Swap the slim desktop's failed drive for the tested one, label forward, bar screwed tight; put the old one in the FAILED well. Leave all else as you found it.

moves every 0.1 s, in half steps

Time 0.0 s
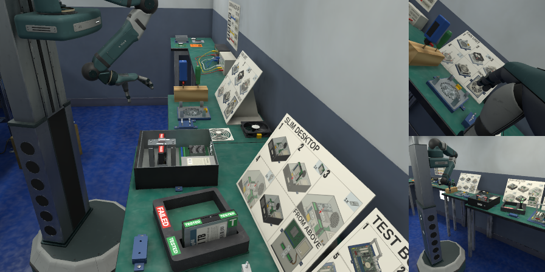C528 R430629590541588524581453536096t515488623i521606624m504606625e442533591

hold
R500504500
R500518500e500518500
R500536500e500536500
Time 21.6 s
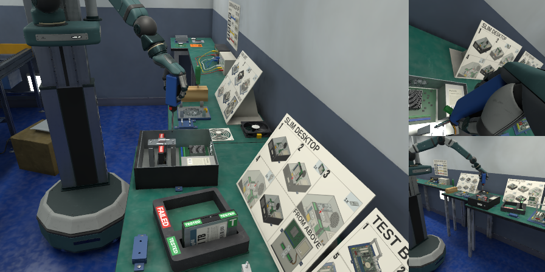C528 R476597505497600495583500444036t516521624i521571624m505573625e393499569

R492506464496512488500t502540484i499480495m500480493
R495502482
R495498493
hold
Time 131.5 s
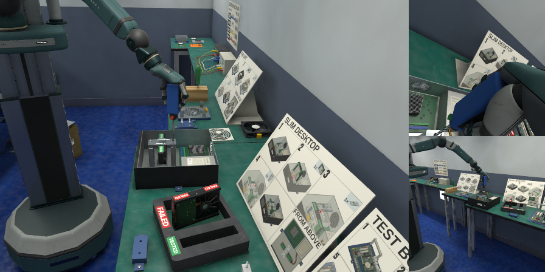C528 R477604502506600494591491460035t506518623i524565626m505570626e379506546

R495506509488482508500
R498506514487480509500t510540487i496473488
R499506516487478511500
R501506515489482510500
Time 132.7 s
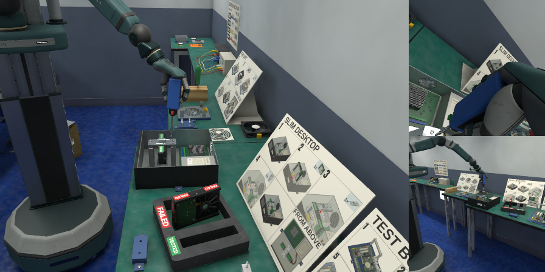C528 R477600505502599486596494473035t505518623i522565625m505570626e379503548

R445470469516528492500
R420484468516530492500
R407496470514530493500i496476490m499482493
R420504477511524495500i495477491m499482493
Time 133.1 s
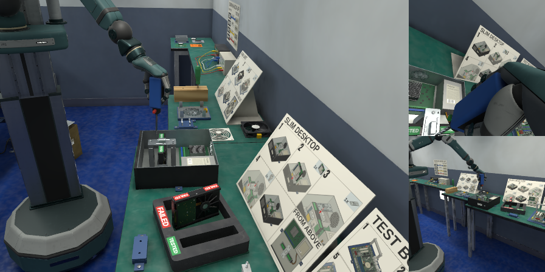C528 R463598500506600494589492455034t504518623i525564625m505570626e372492546

R445504483507516496500
R473502491
Rt507539488i497475489
hold
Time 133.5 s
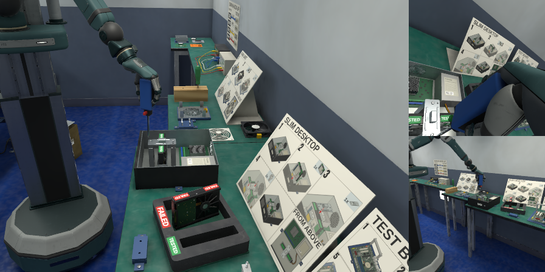C528 R456599498508600497585492449035t503518622i522565626m503570626e369489544

R499498498500500500500
Rt507539488i498474488m501483493
R498498501501504497500
R498498501502506495500i501472487
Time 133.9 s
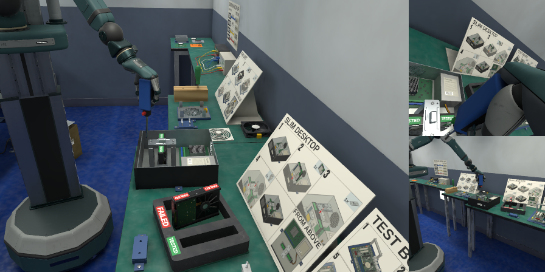C528 R456599498509600497584491447035t500518622i515565625m503569626e369489544

R499498503502506495500i505469486m501484495
R499498503502504495500
Ri502471487m501484494
Ri500473488
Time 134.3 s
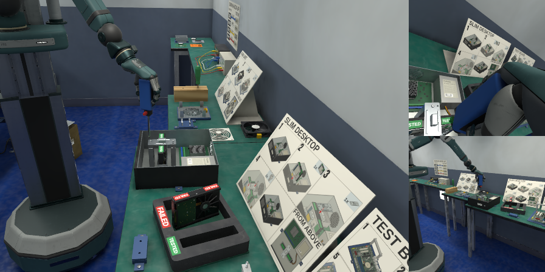C528 R456599499512599498583489445034t501518622i522564625m503569626e369489545

Rt508540488i499475489
hold
R499498498
R499504498i495480492
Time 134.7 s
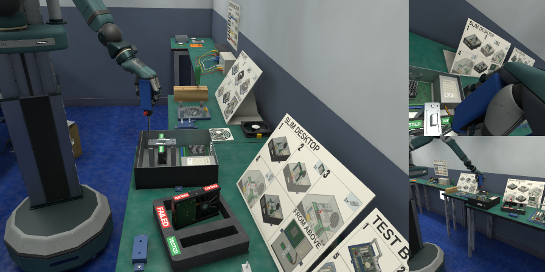C528 R456599499512599498583489445034t501518622i527563625m503569626e369489545

R499510498i494482493
R500514500
R500514500t509539488i496478491
R498514501
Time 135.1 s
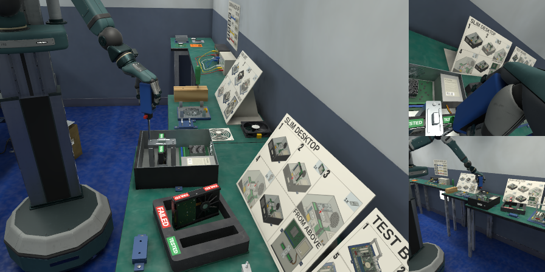C528 R456602499512599498583489445034t501518622i525564625m503570626e370491544

R497514499
R497516499
R500516500499500498500
R499520503
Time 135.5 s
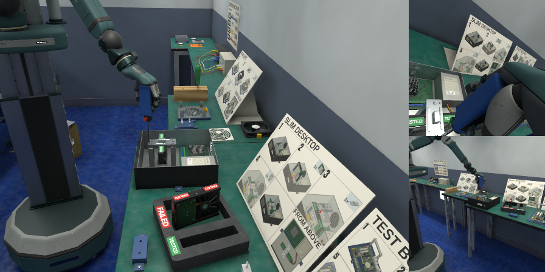C528 R456604498512599497583488445034t501518622i525563625m503569626e371492543

R499526503
R501528502t511540488i496479491
R501528502t517541488i495476489m502483493
R501530502
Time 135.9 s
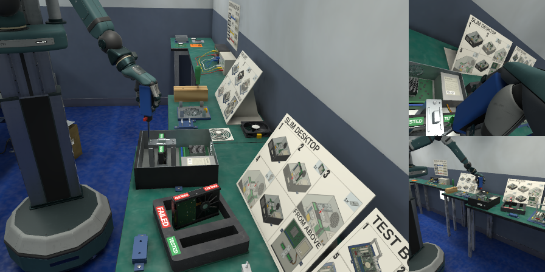C528 R456604498512599497583489445034t502517622i523564625m504569626e371493543

hold
hold
hold
R501530502
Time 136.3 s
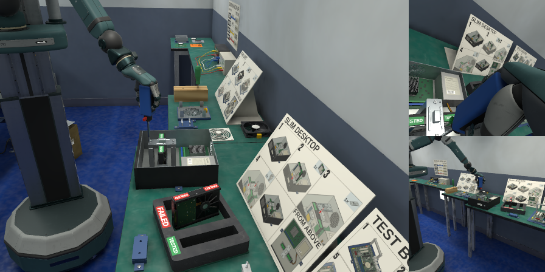C528 R456604498511599498583489445034t503517622i521564625m505568625e371493543

hold
hold
R501532502
hold
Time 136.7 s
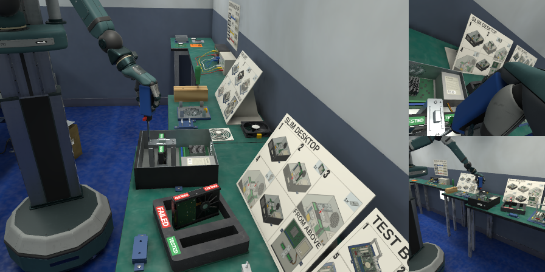C528 R456604499511599498583490445034t503516623i521564625m505568625e371493543

R500530500
hold
hold
hold
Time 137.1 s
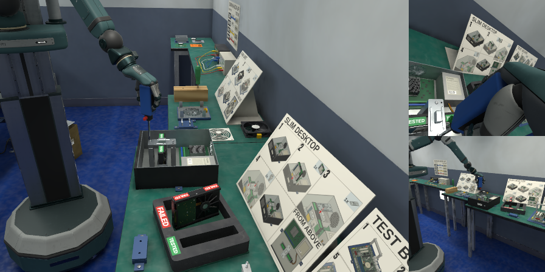C528 R456604499511599499583490445035t504516623i522564625m505568625e371493543

hold
hold
hold
R497532495
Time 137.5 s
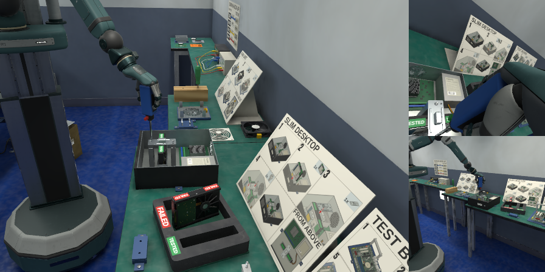C528 R457604499512599498583489445035t506516623i522565625m505568625e371493543

R496532496
hold
hold
hold
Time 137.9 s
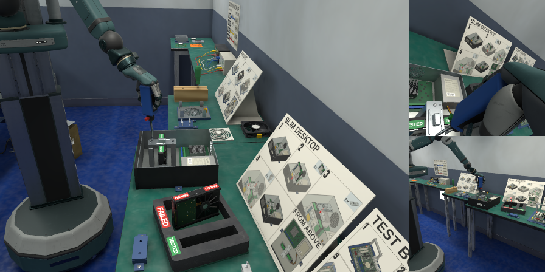C528 R457604499513599497583487445035t506517623i521565625m504568625e371493543

hold
hold
hold
R494516501
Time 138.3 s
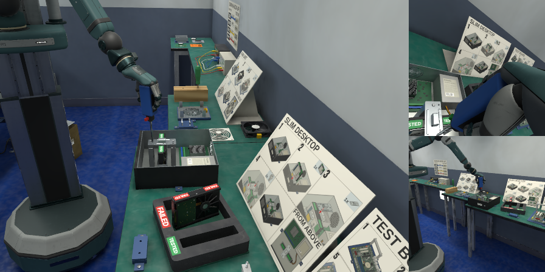C528 R457604498514599496583486445035t506517623i521566625m504569625e371493543

R495502503
R497494504
R497484504
R499474503500500500500
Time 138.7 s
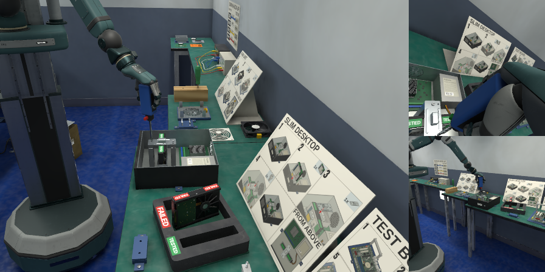C528 R456602498513599497583487445035t506517623i521566625m504569626e370491544

R504468503499500498500
R505478502
hold
hold
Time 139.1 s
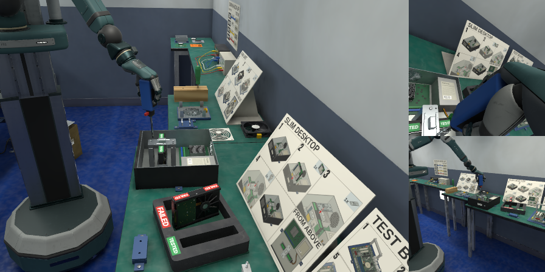C528 R457599498514599497583487446035t507517623i521566625m504569626e369489544

R497498499
hold
R497498499501500502500
R498500501502498504500
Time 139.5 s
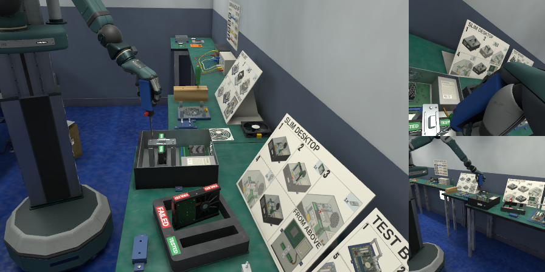C528 R457599498513599497583488445035t507517623i521566625m504569626e369489544

R497500499500498504500
R497500499500498504500
hold
R498498501
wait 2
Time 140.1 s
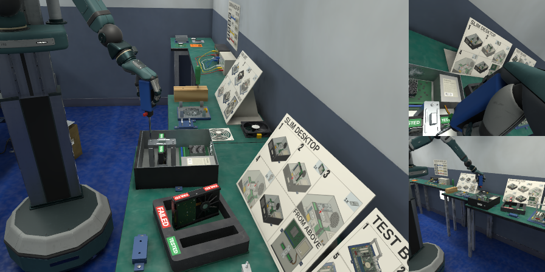C528 R456600498510599497584490446035t507517623i521566625m504569626e370489544

hold
R500504500
R500510500t509541487i499473489
R498514501
R497516499
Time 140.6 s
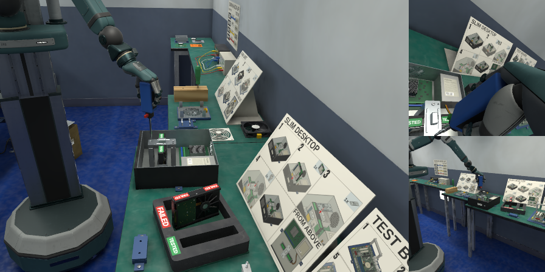C528 R457602498511599497584490446034t507517623i529564625m506569626e370491544

R497516499
R498518501501500502500
R498522501t511541486m498482493
R498526501
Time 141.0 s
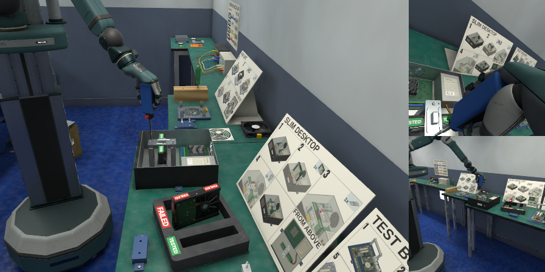C528 R457602498511599497584489446034t506517623i531563625m506569626e371492544

R496530500
R496534502t512541486i489477490m499483493
hold
hold
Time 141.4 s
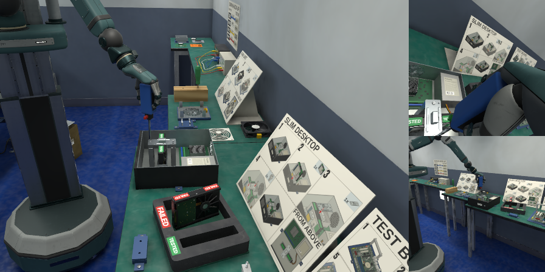C528 R456603498511599497584489446035t506517623i524564625m505569626e371492543

R497530499t512542487i499473489
hold
hold
hold
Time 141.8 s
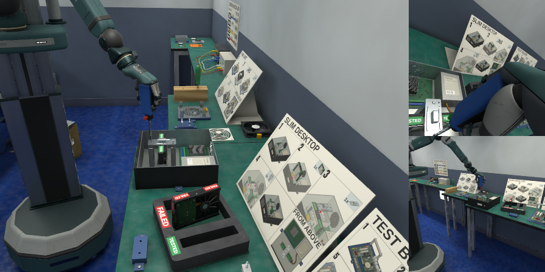C528 R456603498511599497584490446035t507517623i524565625m504568625e371493543

R499528503
R499528503
R499530503
hold
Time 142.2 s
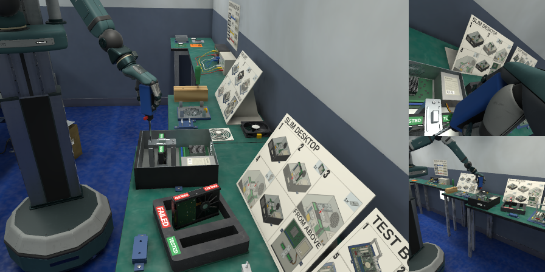C528 R456604498511599497584489446035t507517623i524565625m504568625e371493543

R499530503
R499530503
hold
hold
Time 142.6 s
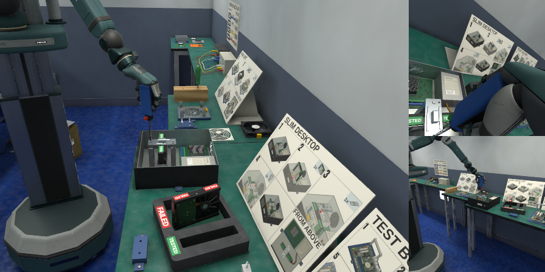C528 R456604498510599497584490446035t507517623i524565625m504568625e371493543

R497530504
hold
R499530503
R499530503
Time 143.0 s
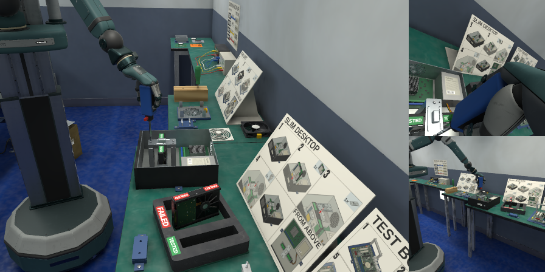C528 R457604498511599497584489447034t504517622i524564625m505569625e371493543

hold
hold
R490532494
hold
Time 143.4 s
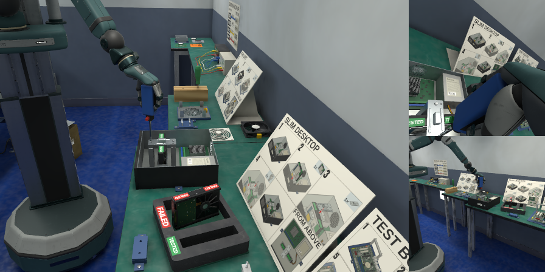C528 R457604499511599497585489448034t501518622i524563625m505569625e372493544

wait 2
R492528493
R492522493
R492518493
R492512493
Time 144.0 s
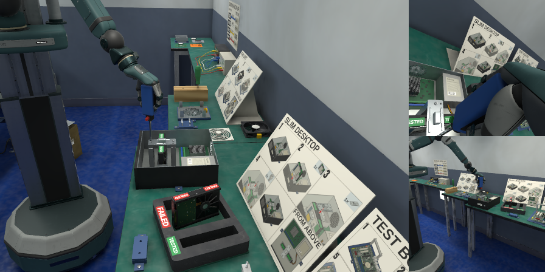C528 R457604499511599497585489448034t502518622i524563625m505569626e372493544

R493508495
R493504495
R492502497499500503500
R494502501497496504500
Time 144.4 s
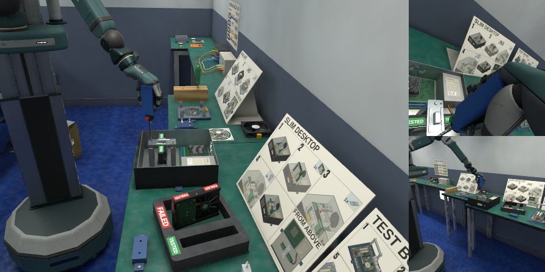C528 R457604499510599496585489448034t502518622i524564625m505570626e371492544

R497502508494490505500
R500502513490484507500
R502504517488480508500
R503504519488480508500
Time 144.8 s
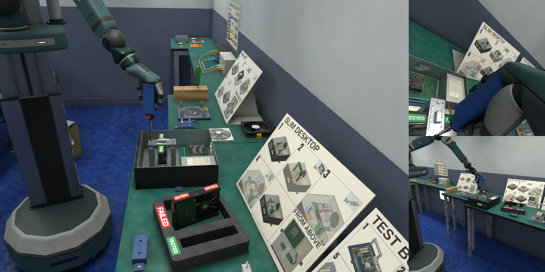C528 R458604502507599490590489458034t504518622i524564626m505569626e372492545

R503504519489482510500
R502504517491484509500t512541487
R502502513494490505500
R499500507497494504500
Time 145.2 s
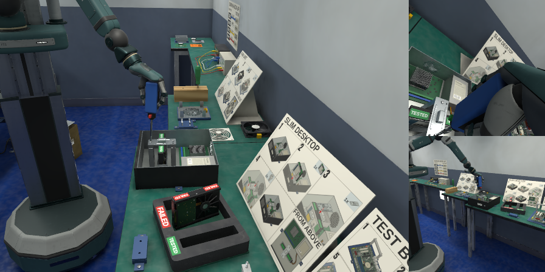C528 R459605505505599484595490469034t504518622i524564626m505570626e373492547

R498496501
R497492499
R498484496503502501500
R498474496504506500500t511540487
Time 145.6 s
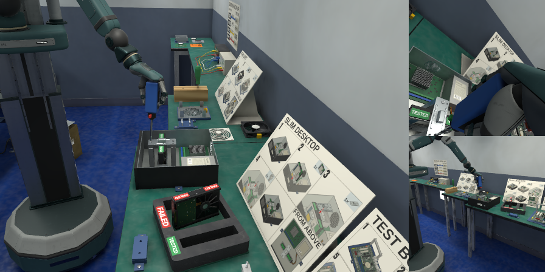C528 R458605505504598483595491470034t504518622i524565626m505570626e372491547

R496458502510510497500
R496454515512512496500
R501466553509504496500
R506482593505492497500
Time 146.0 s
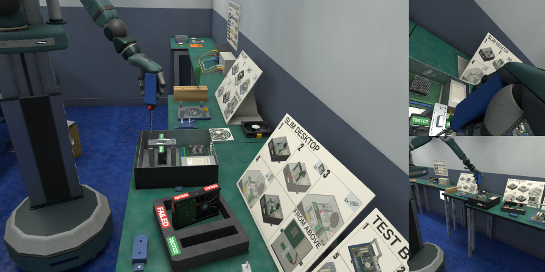C528 R458597509506599490593490464034t504518622i524564626m505569626e370486550

R509492618502484499500
R511496622503482501500t510540487i496474488
R510498620503482501500
R510498620504482498500
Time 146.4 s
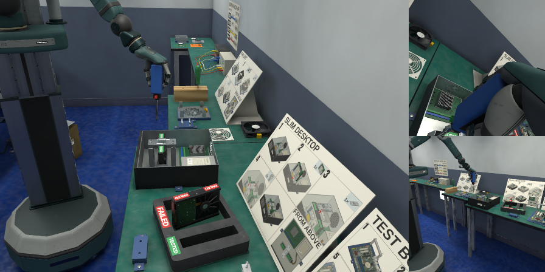C528 R460596533508599492596491475034t502518622i519565625m504569626e371482560

R509498623504482498500
R509500623502482499500
R507500623503482501500
R506498622503482501500
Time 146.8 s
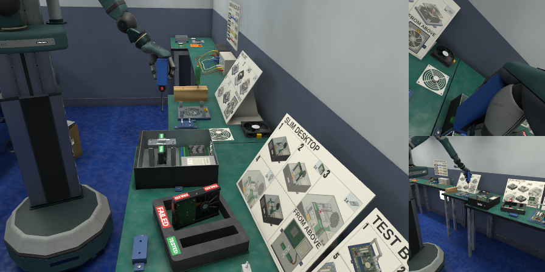C528 R462596557509599495599490487034t501518622i518565625m503569626e372480570

R505498623502480499500
R505498623502480499500t512540488i502472488m501483494
R503500623504482500500
R503498623504482500500
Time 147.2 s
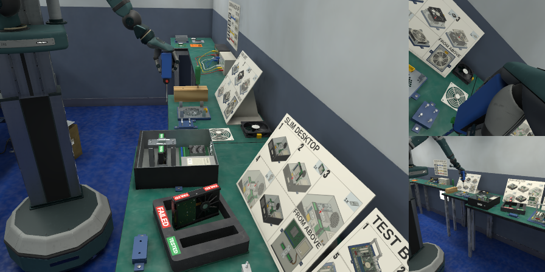C528 R464596581510599498600490501034t500517622i517565625m503569626e373480580

R500498623504480498500
R498498623502480499500
R496500623503480501500t512540488i503472487
R496498623503482501500
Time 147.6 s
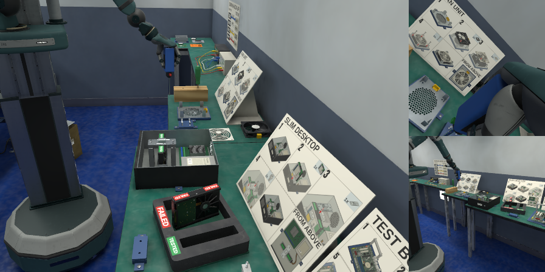C528 R464597606510599501598490514034t500517622i518564625m503569626e373481590

R494498623504482500500
R494500623504482500500t510540488i497477490
R495500621503482501500
R497502622503482501500
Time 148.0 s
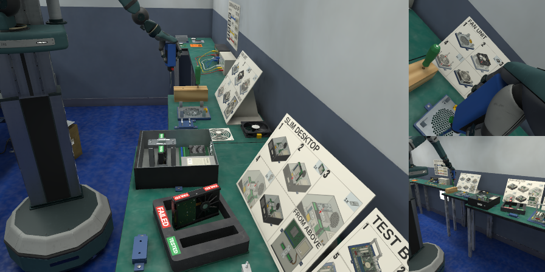C528 R463597630509599504596490526034t501517622i524563625m505569626e373484600

R504508621503484501500
R512514619504484498500
R523522614504486498500
R532528609504488500500
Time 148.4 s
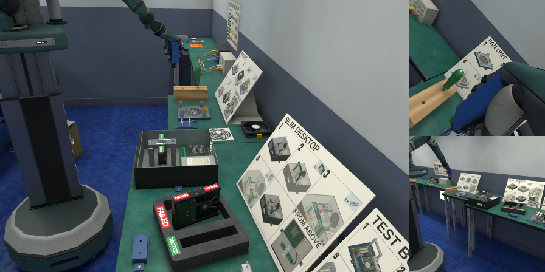C528 R466600654509599506592490537034t501517622i524564625m505569626e375492611

R541534600503492501500
R543534588503494501500
R536528565502496499500
R525516541504498498500
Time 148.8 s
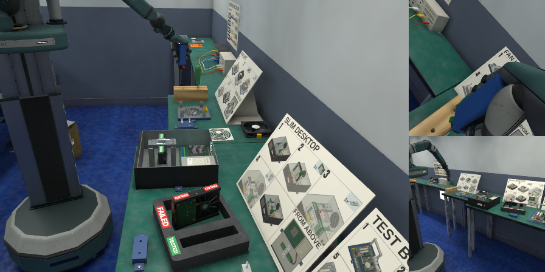C528 R474607672507599508591491541034t501517622i524564625m505569626e379510619

R512506519
R503500505
hold
hold
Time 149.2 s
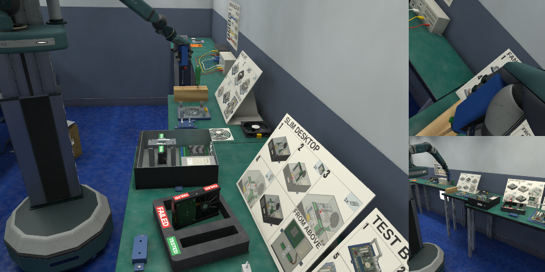C528 R475609675507599509591490541034t501517622i524564625m505569626e380514620

R499506498500498496500
R499518498501498493500
R497526499
R500528500
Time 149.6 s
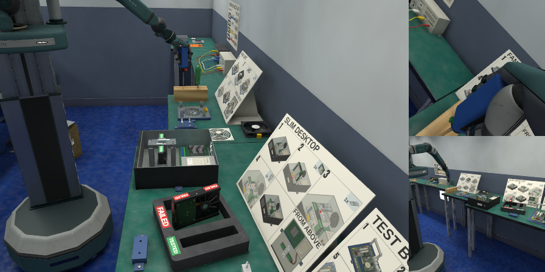C528 R475612675510599510590487542034t501517622i524564625m505569626e380515620

R500536500
R499546498
R499554498
R500556500
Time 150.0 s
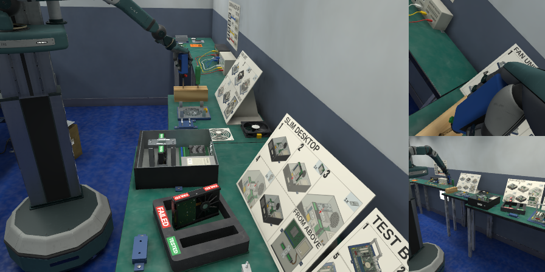C528 R475621675510599509590487542034t501517622i524563625m505569626e381523621

R500546500
R499530498
R499512498
hold
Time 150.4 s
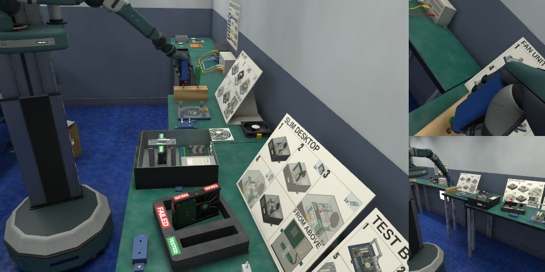C528 R475629675510599509590487542034t501517622i524563625m505569626e382529621

hold
R500498500t507531493i497482493m500487495
R502496499t502511499i499494498m500495499
Rt500499500i500501500m500501500
